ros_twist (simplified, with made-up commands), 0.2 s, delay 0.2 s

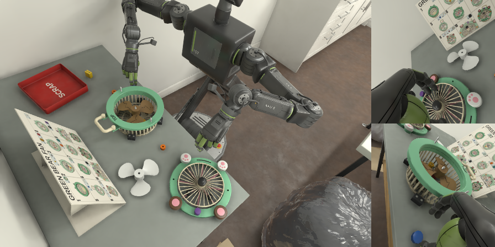R 344 -221 81, -2 0 -100, 74 67 -1, 52, tips 15 14 124, 24 80 125, 6 81 126, -10 40 66, -21 39 59. L 439 314 199, 0 0 -100, -100 0 0, 54, tips 15 -12 124, 24 -81 125, 6 -81 125, -10 -40 66, -21 -39 60. Base. Camera 921 536 962, -50 -35 -79, -68 72 12

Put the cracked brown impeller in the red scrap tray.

right_twist: {linear: {x: 0.077, y: 0.099, z: 0.083}, angular: {x: 0.01, y: 0.00, z: -0.17}}
right_gripper: {position: 0.052}
right_thumb: {thumb_x: 0.000, thumb_y: 0.000, thumb_z: 0.000}
right_index: {index_x: 0.000, index_y: 0.000, index_z: 0.000}
right_middle: {middle_x: 0.000, middle_y: 0.000, middle_z: 0.000}
right_ring: {ring_x: 0.000, ring_y: 0.000, ring_z: 0.000}
right_little: {little_x: 0.000, little_y: 0.000, little_z: 0.000}
left_twist: {linear: {x: 0.000, y: 0.000, z: 0.000}, angular: {x: 0.00, y: 0.00, z: 0.00}}
left_gripper: {position: 0.054}
left_thumb: {thumb_x: 0.000, thumb_y: 0.000, thumb_z: 0.000}
left_index: {index_x: 0.000, index_y: 0.000, index_z: 0.000}
left_middle: {middle_x: 0.000, middle_y: 0.000, middle_z: 0.000}
left_ring: {ring_x: 0.000, ring_y: 0.000, ring_z: 0.000}
left_little: {little_x: 0.000, little_y: 0.000, little_z: 0.000}
cmd_vel: {linear: {x: 0.000, y: 0.000}, angular: {z: 0.00}}
